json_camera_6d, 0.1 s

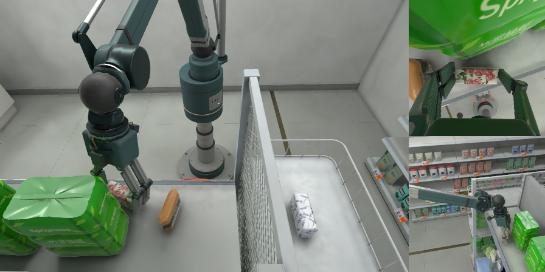R -232 163 650, -6 83 55, -92 -26 30, 118. Camera 619, -4 -68 -74
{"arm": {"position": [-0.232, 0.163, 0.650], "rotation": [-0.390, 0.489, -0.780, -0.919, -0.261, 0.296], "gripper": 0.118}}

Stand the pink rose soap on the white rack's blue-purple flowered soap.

{"arm": {"position": [-0.232, 0.163, 0.650], "rotation": [-0.390, 0.488, -0.781, -0.919, -0.261, 0.296], "gripper": 0.099}}
